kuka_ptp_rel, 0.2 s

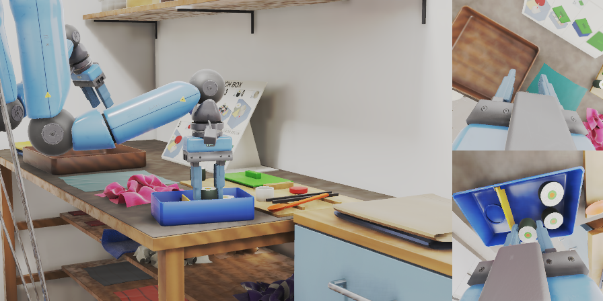R joints 22 -4 115 0 -111 -94, 380 -337 55, 0 0 -100, 95 -31 0, 36. L joints 29 5 128 7 -102 -10, 479 402 205, 51 14 -85, 26 -97 0, 50. Torso joints 677. Base. Camera -428 -1612 344, 55 82 -13, 83 -56 -1

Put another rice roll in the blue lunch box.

R: PTP_REL {A1 -0.02, A2 -0.06, A3 -0.15, A4 -0.01, A5 0.22, A6 0.01}
R: GRIP(34.8)
